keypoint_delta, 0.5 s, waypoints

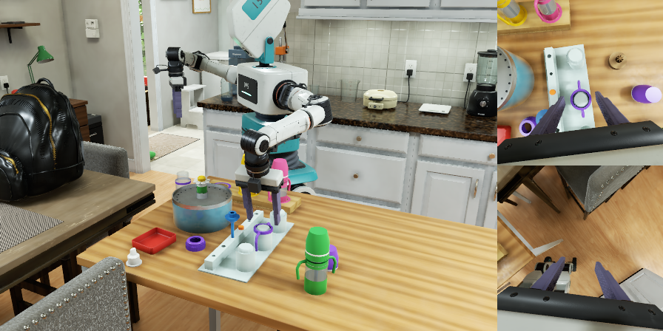R -319 488 2081, 0 100 0, -28 0 96, 74. L 44 612 1265, 11 97 24, 91 0 -41, 75. Base. Camera 715, 0 33 94, 100 0 0

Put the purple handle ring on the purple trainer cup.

R500500500 L500527501500500498501500500
